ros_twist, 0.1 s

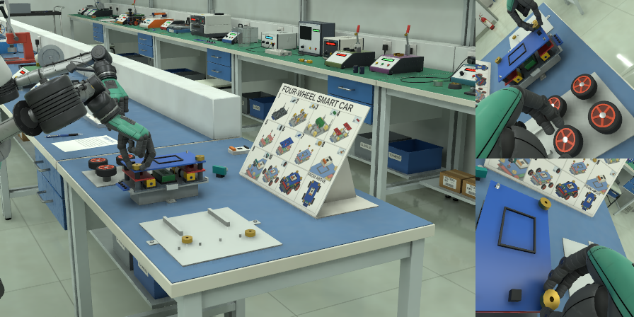R 523 -145 112, 0 1 -100, 90 -43 -1, 17, tips 14 31 124, 24 62 125, 6 63 125, -10 42 57, -22 41 51. L 568 233 137, 0 0 -100, 0 100 0, 31, tips 15 -23 124, 24 -70 125, 6 -70 125, -10 -40 66, -22 -39 60. Base. Camera 16 -1727 583, 43 86 -27, 89 -45 -1

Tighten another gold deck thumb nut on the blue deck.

right_twist: {linear: {x: 0.001, y: -0.004, z: -0.001}, angular: {x: -0.02, y: 0.01, z: -2.21}}
right_gripper: {position: 0.002}
right_thumb: {thumb_x: 0.000, thumb_y: 0.000, thumb_z: 0.000}
right_index: {index_x: 0.000, index_y: 0.000, index_z: 0.000}
right_middle: {middle_x: 0.000, middle_y: 0.000, middle_z: 0.000}
right_ring: {ring_x: 0.000, ring_y: 0.000, ring_z: 0.000}
right_little: {little_x: 0.000, little_y: 0.000, little_z: 0.000}
left_twist: {linear: {x: 0.000, y: 0.000, z: 0.000}, angular: {x: 0.00, y: 0.00, z: 0.00}}
left_gripper: {position: 0.031}
left_thumb: {thumb_x: 0.000, thumb_y: 0.000, thumb_z: 0.000}
left_index: {index_x: 0.000, index_y: 0.000, index_z: 0.000}
left_middle: {middle_x: 0.000, middle_y: 0.000, middle_z: 0.000}
left_ring: {ring_x: 0.000, ring_y: 0.000, ring_z: 0.000}
left_little: {little_x: 0.000, little_y: 0.000, little_z: 0.000}
cmd_vel: {linear: {x: 0.000, y: 0.000}, angular: {z: 0.00}}
